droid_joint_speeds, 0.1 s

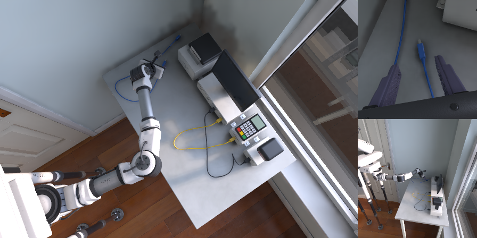R joints 11 100 -99 88 -107 54 48, 827 381 59, 47 36 -80, 61 -79 0, 51. Torso joints 601. Base. Camera 685 -113 1182, 9 19 -98, 89 -46 0

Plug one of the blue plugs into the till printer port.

[-0.35, -0.08, 0.01, -0.59, 0.14, 0.03, -0.27, 0.53, 0.000, 0.000, 0.000, 0.00]
